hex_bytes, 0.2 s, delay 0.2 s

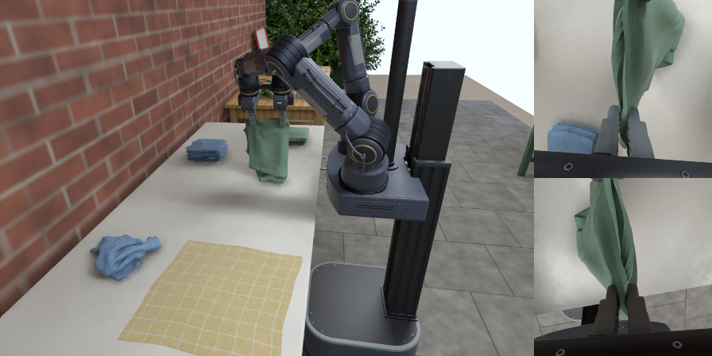R 49 419 1283, 4 98 18, 17 -18 97, 8. L -66 421 1302, 4 97 24, -17 24 -96, 8. Base. Camera 1457, -1 46 89, 100 3 0

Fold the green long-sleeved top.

7FC81B8087F27FE7FFFFF8057EB8098128017FFFFA800800800
